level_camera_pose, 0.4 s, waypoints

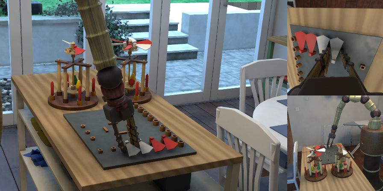R -17 716 1491, 26 95 18, -78 31 -54, 37. Base. Camera 1561, 2 33 94, 100 -5 0
R496679623526595518422531446037 B500500500

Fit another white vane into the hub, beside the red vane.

R496679623526595518422531446024
